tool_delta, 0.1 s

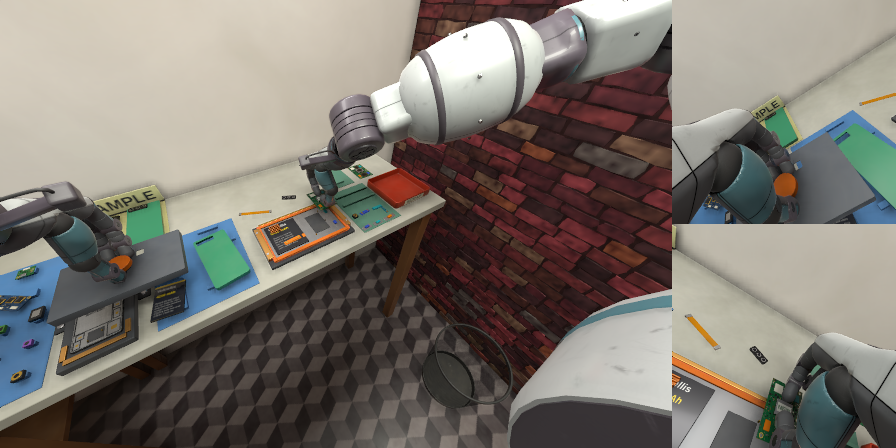R -37 386 491, 0 100 0, -45 -1 89, 5, tips 25 39 134, 27 74 136, 8 56 79. L -360 310 224, 1 100 3, 53 2 -85, 28, tips 21 -35 154, 34 -83 155, 9 -83 154. Base. Camera 428, 0 70 71, 100 0 0

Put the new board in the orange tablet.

R525466507501499502495t501512495i502489495m500499501 L500500500500500500484t501491498i499506499m500504499
